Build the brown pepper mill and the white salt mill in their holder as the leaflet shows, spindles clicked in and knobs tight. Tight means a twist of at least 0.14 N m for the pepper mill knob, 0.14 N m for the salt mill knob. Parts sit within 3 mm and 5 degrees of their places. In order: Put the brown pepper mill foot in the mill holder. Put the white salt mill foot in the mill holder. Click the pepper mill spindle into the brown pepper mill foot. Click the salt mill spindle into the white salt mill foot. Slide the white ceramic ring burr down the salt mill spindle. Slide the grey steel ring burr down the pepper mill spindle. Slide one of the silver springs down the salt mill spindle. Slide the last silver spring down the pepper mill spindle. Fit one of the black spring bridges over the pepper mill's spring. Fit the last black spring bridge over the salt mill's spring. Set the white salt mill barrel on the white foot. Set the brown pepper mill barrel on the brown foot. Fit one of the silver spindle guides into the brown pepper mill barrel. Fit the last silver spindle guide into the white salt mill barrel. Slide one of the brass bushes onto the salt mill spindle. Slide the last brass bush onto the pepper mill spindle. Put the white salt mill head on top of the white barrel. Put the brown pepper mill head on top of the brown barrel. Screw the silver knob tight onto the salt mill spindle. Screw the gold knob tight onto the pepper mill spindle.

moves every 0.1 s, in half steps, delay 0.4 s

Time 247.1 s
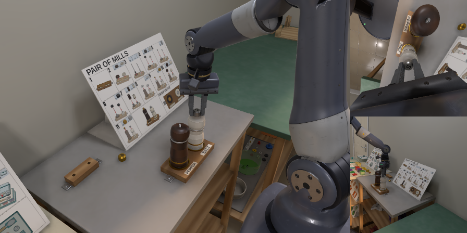C535 R517623432500600499401500511024e557515376

R501504501501600499500
R501504501500600500500
R501504501500600500500
R501504501501602499500
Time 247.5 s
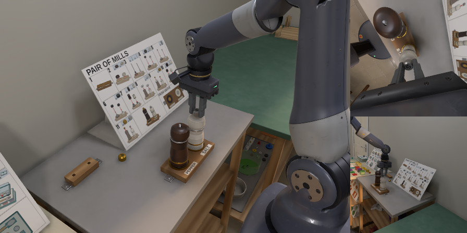C535 R517623432500600500435500576024e557515376

R501506501501602499500
R501506501500598500500
R501504501500582500500
R501504501500560500500
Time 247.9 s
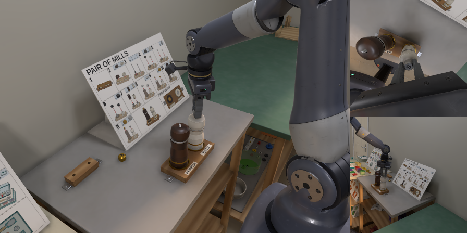C535 R517623432499600500505500600024e557515376

R501504501500532500500
hold
hold
R501502501500500500511
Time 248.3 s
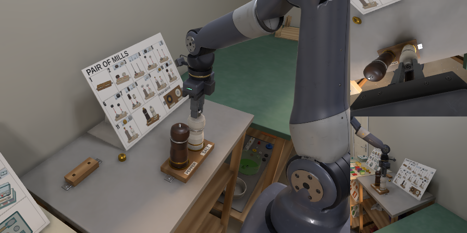C535 R517623432499600500556500583024e557515376

R504502501500498500500
R503500500500480500500
R501498499500456500500
R500498500500428500500
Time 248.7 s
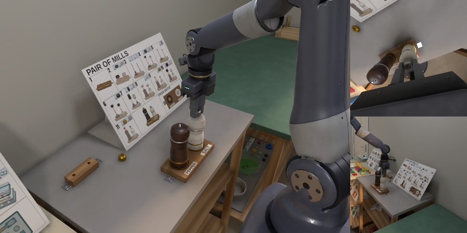C535 R517623432499600500563501577029e557515376

R500498500500408500500
R500498500500400500500
R500498500500398500500
R500500500500398500500
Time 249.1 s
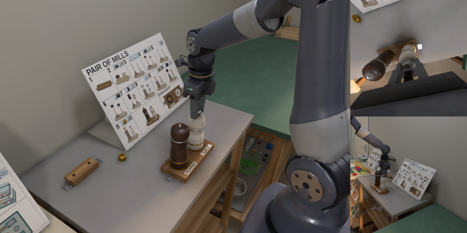C535 R517623432499600500544500590035e557515376

R500500500500396500500
R500498500499396501500
R500498500499398501500
R501500499500400500500
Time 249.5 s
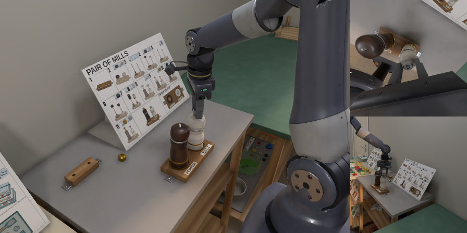C535 R517623433500600500463500593035e557515376

R501500499501398501500
R501498499500398503500
R501498499500398500500
R500500500500398500500
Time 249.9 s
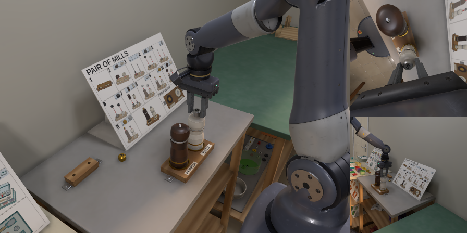C535 R517623433500600500408500540035e557515376

R500500500500398500500
R503498500500398500500
R501498499500398500500
R501500499500398500500
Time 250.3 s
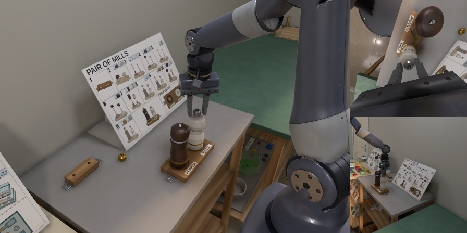C535 R517623432500600500403500475035e557515376

R500500500499396501500
R501500501499398501500
R501500501500400500500
R501500499500398500500
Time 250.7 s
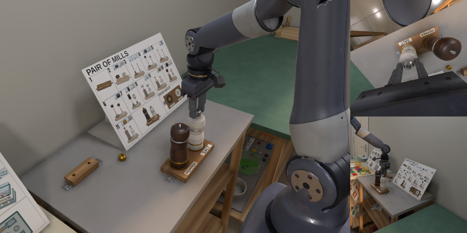C535 R517623432500600500457500410035e557515376

R501498499500398500500
R501498499501398501500
R500500500501396501500
R500500500500398500500
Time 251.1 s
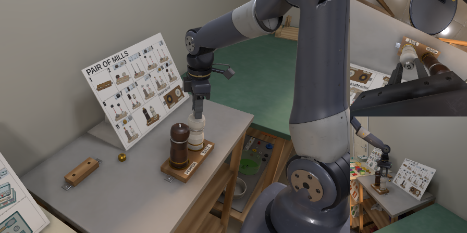C535 R517623432500600500531500405035e557515376

R500500500500396500500
R501498499499398501500
R503498500499400501500
R501500501500420500500
